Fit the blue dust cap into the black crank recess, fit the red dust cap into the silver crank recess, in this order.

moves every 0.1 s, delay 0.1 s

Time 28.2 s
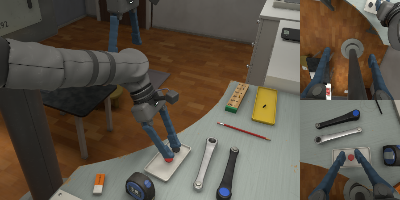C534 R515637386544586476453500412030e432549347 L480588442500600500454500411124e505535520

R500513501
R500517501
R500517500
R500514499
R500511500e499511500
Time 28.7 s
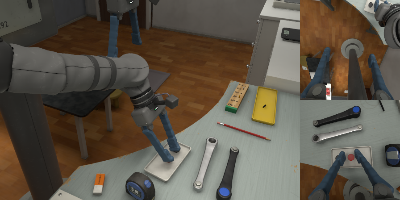C534 R515641387544587476453500412030e433552348 L480588442500600500454500411124e505535520

R500509500
R500508500
hold
R500504500
hold
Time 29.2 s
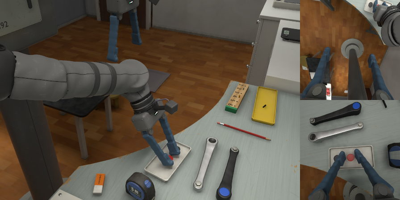C534 R515645387544586476453500412030e432555348 L480588442500600500454500411124e505535520

hold
R500501500
R500499500
R500498500
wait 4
R500500500500500500487
hold
hold
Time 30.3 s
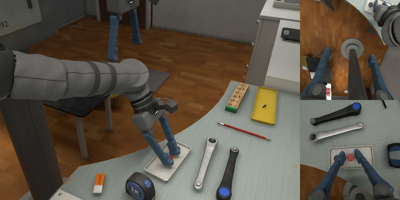C534 R515644387544586476453500412030e432555348 L480588442500600500454500411124e505535520

hold
hold
hold
hold
R500500500500500500493
R500500500500500500504
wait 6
R500494500
R501488500
R508479503
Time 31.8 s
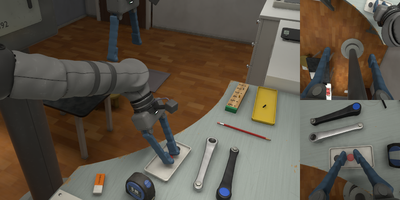C534 R515644387544586476453500412022e432554348 L480588442500600500454500411124e505535520

R516473507
R531470515
R543471521
R554476526
R558483528
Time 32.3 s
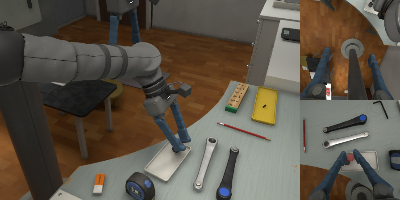C534 R525634391544587476453500412022e436549353 L480588442500600500454500411124e505535520

R557491528
R552496526
R543501521
R533503516
R520504510
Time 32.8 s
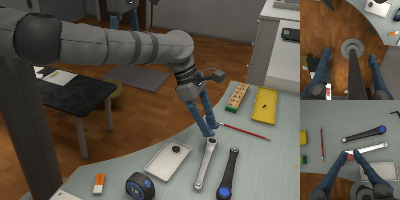C534 R545630401543587476453500412022e446552375 L480588442500600500454500411124e505535520

hold
hold
hold
hold
hold
R500507500
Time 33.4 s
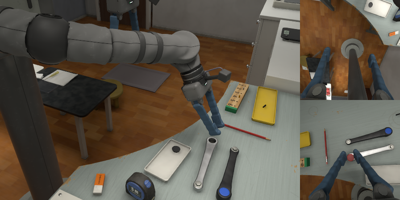C534 R549631403544586476453500412022e448554382 L480588442500600500454500411124e505535520

R500513500
R500518500
R501518500
R501515500
R500513500
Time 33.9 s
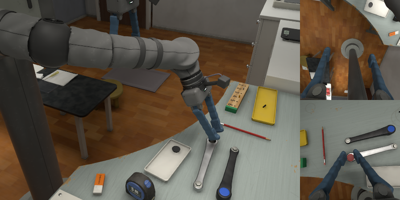C534 R549636402544587476453500412022e448557383 L480588442500600500454500411124e505535520

R500510500
R500509500
R500509500
R500509500
R500510500
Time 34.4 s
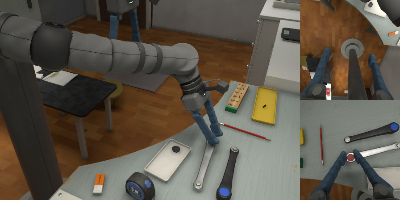C534 R549640402544586476453500412022e448559384 L480588442500600500454500411124e505535520

R500511500
R500511500
R500510500
R500506500
R500503500
R500502500
hold
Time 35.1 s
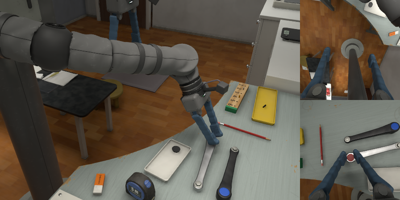C534 R549640402544586476453500412022e448560384 L480588442500600500454500411124e505535520

hold
hold
R500502500500500500510
R500502500500500500506
hold
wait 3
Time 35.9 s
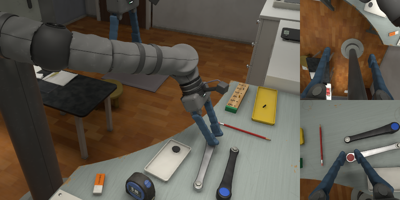C534 R549640403545586476453500412028e448560384 L480588442500600500454500411124e505535520

R500499500
R501493499
R501490499
hold
hold
R501498500
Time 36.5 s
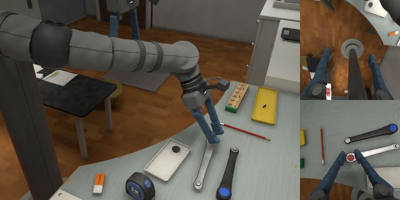C534 R549638402544586476453500412028e448558384 L480588442500600500454500411124e505535520

hold
hold
hold
R500500500500500500472
hold
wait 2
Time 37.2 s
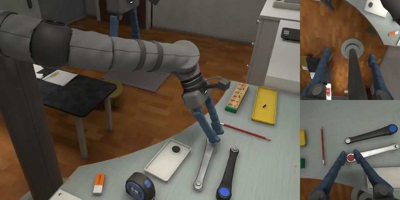C534 R550638402544586476453500412012e448558384 L480588442500600500454500411124e505535520

hold
hold
R500505500
R500515500
R500522500
R500523500
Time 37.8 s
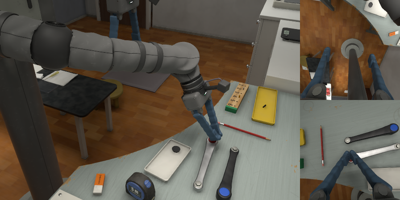C534 R550640402544586476453500412000e448559385 L480588442500600500454500411124e505535520

R500521500
R500519500
hold
hold
hold
R500504500e499505499
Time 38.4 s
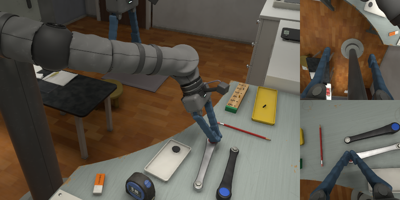C534 R550640402545586476453500412000e448560386 L480588442500600500454500411124e505535520

R500488500501500501540
R498469500501500501540
R495450499500500500540
R487440497500500499540
R479443495500500500540
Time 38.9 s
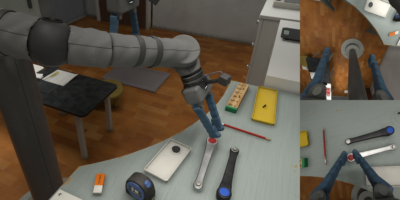C534 R549629402544586476453500412044e448553380 L480588442500600500454500411124e505535520

R474454494500500500526
R474467494
R481482496
R489491497
hold
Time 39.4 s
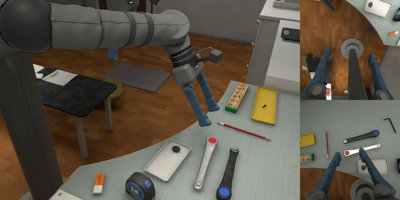C534 R541617400545586476453500412070e445542369 L480588442500600500454500411124e505535520

hold
hold
hold
hold
hold
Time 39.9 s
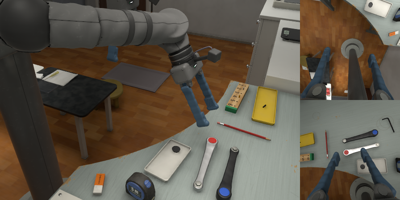C534 R540616400544586476453500412070e444541368 L480588442500600500454500411124e505535520

hold
hold
hold
hold
hold
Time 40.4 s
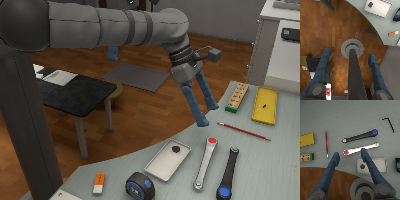C534 R540616400544586476453500412070e444541368 L480588442500600500454500411124e505535520

done
